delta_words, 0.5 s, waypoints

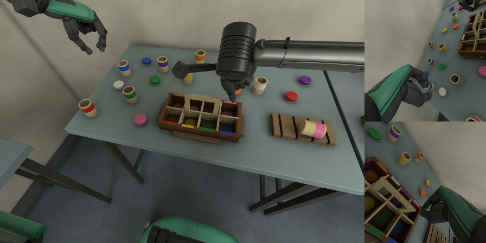R 126 336 321, 26 96 -5, 16 1 99, 0, tips 15 42 124, 17 52 125, 6 44 72, -10 40 64, -21 39 57. L -261 241 438, -12 98 13, -76 -1 -65, 17, tips 15 -31 124, 24 -63 126, 6 -63 125, -10 -40 66, -22 -39 60. Base. Camera 430, -4 81 58, 100 5 0

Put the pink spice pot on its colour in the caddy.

R right 178 down 12 near 65 cw 11 open 32t500472500i499528500m500500503r500500503l500500501 Lt500500500i500500500m500500500r500500500l500500500 B500500500
